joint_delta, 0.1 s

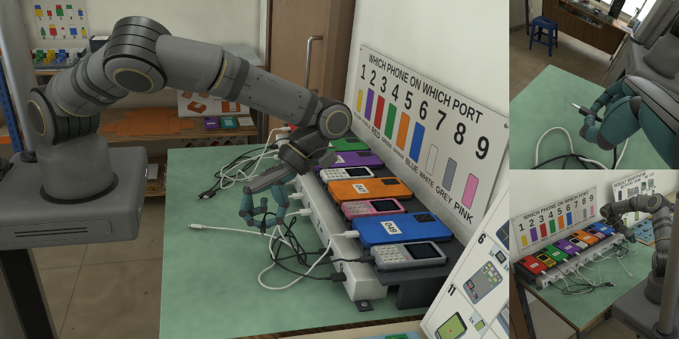R joints 50 55 50 80 129 -107 23, 400 -212 89, -6 -37 -93, -99 16 0, 0, tips 15 29 91, 16 45 92, 6 38 53. Torso joints 564. Base. Camera 297 -776 502, 14 88 -46, 99 -15 1

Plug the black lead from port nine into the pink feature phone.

R506467514567447535429501t501513493i503488493m500500501 B500500500
